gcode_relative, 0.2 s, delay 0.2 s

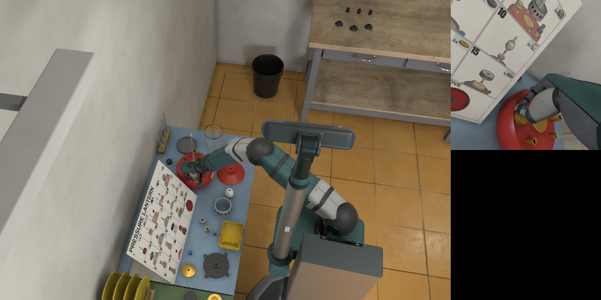R 330 610 91, 10 -3 -99, 29 96 0, 0, tips 23 40 122, 17 57 124, 7 43 71. Base. Camera -653 230 1763, 57 13 -81, 21 -98 0

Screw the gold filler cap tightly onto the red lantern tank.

G91 G1 X-0.3 Y0.7 Z0.3 A0.0 B0.0 C0.0 S35.6
M100 (thumb) -3.1 -6.9 -0.4
M100 (index) -0.6 1.2 -0.3
